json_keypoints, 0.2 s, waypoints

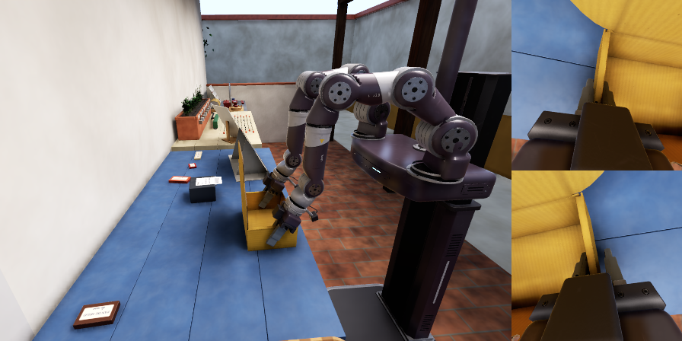R 496 -131 814, 53 -1 -85, 2 -100 3, 30. L 491 117 818, 54 3 -84, 3 -100 -2, 15. Base. Camera 582 789 1344, -6 -92 -39, -100 7 -1
{"right": {"points": [431.9, -129.5, 915.7, 495.2, -106.3, 813.4, 496.2, -156.0, 814.9]}, "left": {"points": [426.1, 113.7, 918.7, 491.2, 99.8, 817.3, 490.2, 134.5, 817.9]}, "base": [0.0, 0.0, 0.000]}

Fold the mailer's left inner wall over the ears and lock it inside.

{"right": {"points": [428.9, -129.8, 908.1, 494.9, -106.5, 807.5, 496.2, -156.2, 809.1]}, "left": {"points": [426.9, 115.6, 906.0, 491.8, 104.6, 804.5, 491.2, 134.9, 805.4]}, "base": [-0.1, -0.3, 0.000]}
